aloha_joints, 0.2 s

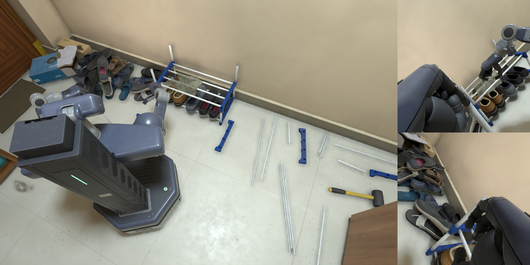R joints -32 19 51 106 20 -73 -39, 539 -199 374, 33 11 -94, 90 28 34, 18, tips 17 23 107, 17 70 108, 6 43 74, -10 41 66, -21 39 60. L joints 48 46 -30 114 90 -94 -21, 411 132 576, 14 -46 -88, -41 78 -47, 0, tips 21 -44 80, 15 -58 127, 6 -44 75, -10 -40 67, -22 -38 60. Torso joints 42. Base. Camera -473 -378 1586, 48 -4 -88, -18 -98 -5
[0.834, 0.796, -0.527, 1.990, 1.574, -1.642, -0.358, 0.00, 0.021, -0.044, 0.080, 0.015, -0.058, 0.127, 0.006, -0.044, 0.075, -0.010, -0.040, 0.067, -0.022, -0.038, 0.060, -0.559, 0.329, 0.893, 1.853, 0.355, -1.270, -0.680, 0.19, 0.017, 0.023, 0.107, 0.017, 0.070, 0.108, 0.006, 0.043, 0.074, -0.010, 0.041, 0.066, -0.021, 0.039, 0.060, 0.042, 0.000, 0.000, 0.000]

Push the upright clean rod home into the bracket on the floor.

[0.835, 0.770, -0.552, 1.987, 1.544, -1.661, -0.376, 0.00, 0.021, -0.044, 0.080, 0.018, -0.038, 0.120, 0.006, -0.044, 0.075, -0.010, -0.040, 0.067, -0.022, -0.038, 0.061, -0.557, 0.334, 0.891, 1.853, 0.351, -1.275, -0.679, 0.19, 0.017, 0.024, 0.107, 0.017, 0.070, 0.108, 0.006, 0.044, 0.073, -0.010, 0.041, 0.066, -0.021, 0.039, 0.060, 0.040, 0.000, 0.000, 0.000]
